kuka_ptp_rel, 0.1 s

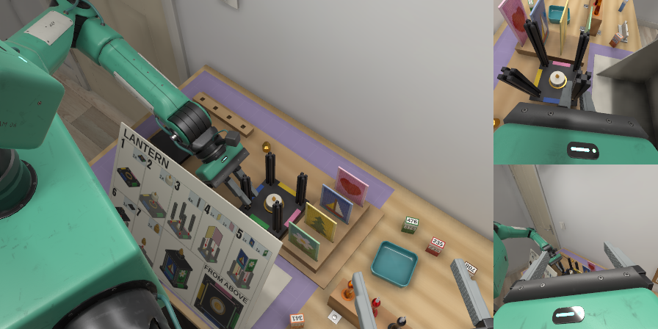R joints -4 44 43 133 -58 71 -30, 394 -329 472, 47 88 -7, 88 -47 1, 110. L joints 53 52 -92 127 -133 32 7, 409 57 95, 20 -71 -68, -96 -27 0, 15. Torso joints 695. Camera 145 -396 1035, 28 47 -84, 82 -57 -5

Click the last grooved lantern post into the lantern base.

L: PTP_REL {A1 -0.04, A2 0.15, A3 -0.14, A4 -0.21, A5 0.18, A6 -0.33, A7 -0.36}
L: GRIP(0.4)
